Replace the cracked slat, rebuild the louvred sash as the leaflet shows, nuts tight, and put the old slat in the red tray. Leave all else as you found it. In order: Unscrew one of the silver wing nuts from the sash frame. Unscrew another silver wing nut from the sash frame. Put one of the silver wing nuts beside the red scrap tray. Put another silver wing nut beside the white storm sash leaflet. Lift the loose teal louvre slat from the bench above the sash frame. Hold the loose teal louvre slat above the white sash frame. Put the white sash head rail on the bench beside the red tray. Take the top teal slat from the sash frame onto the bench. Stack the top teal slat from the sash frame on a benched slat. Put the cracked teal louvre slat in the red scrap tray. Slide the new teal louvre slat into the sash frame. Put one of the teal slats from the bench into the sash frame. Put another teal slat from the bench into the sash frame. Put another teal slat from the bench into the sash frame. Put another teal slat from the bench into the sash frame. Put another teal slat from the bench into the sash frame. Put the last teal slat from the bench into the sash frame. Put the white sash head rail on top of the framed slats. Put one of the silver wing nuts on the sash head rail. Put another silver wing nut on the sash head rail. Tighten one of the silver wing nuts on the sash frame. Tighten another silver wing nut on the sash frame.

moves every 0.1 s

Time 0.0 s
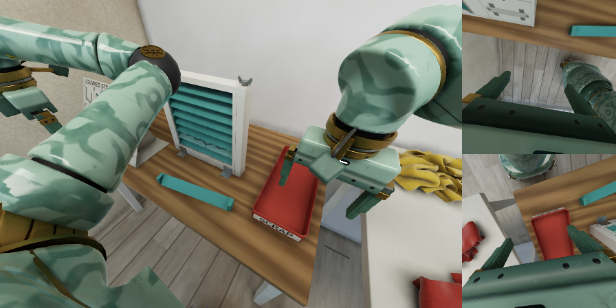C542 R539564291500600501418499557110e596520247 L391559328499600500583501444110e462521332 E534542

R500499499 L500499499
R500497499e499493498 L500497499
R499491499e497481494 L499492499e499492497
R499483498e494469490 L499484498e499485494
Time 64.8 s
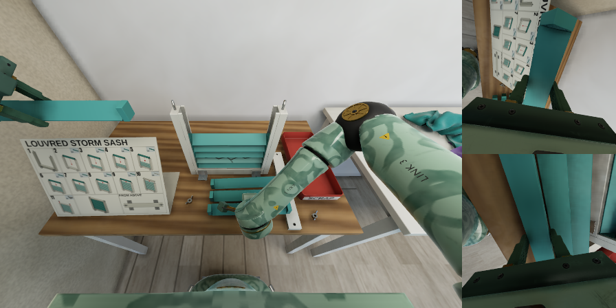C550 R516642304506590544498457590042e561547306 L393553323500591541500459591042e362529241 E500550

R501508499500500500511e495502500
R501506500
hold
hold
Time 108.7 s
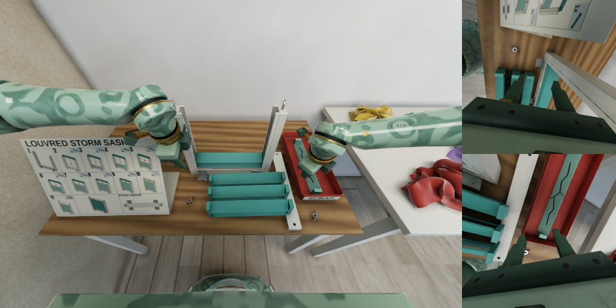C550 R568614326524594524574466558053e612527286 L458594325501598521500479598053e391529289 E500550

R448499476501478497500 L459462487494499501500
R448500476501478497500 L460461487493500501500
R448500476501477497500 L459461487493500501500
R449500476501477497500 L459461488494500501500
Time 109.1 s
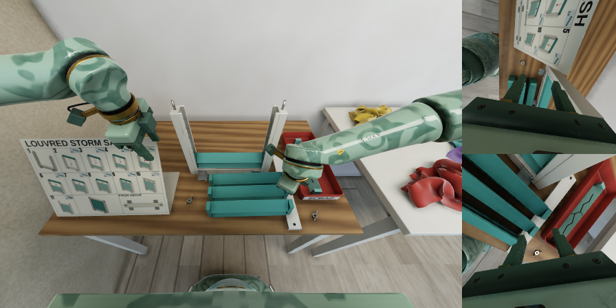C550 R545614317519592533550462578053e597526296 L442579320501599512500488599053e379521276 E500550

R448500475501478497500e446494522 L459460487494499501500
R448500475501478497500e441493519 L460460487494499501500
R449502476501477497500e445497515 L459461487494500500500
R454508478501477497500e450504511 L461463488494500500500
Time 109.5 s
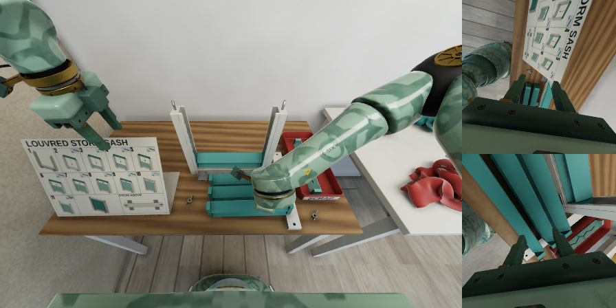C550 R523615307512591540520458589053e574525305 L425562315501600505500495600053e372517264 E500550

R469519485501480498500 L468468490495500501500
R485529491500486498500 L477477492496500501500
R496531495500492499500 L489487496
R500526496 L496495499
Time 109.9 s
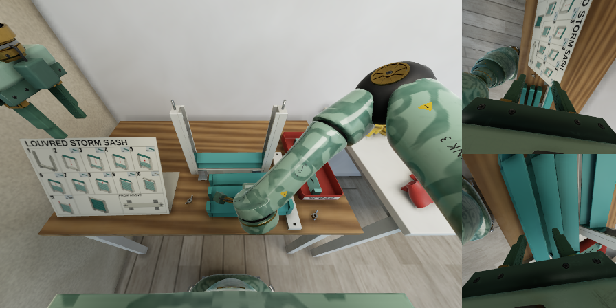C550 R514625302506590543498457590053e561532307 L415552312501600500500500600053e370514258 E500550

R500515497 L499499499499500501500
hold
hold
hold
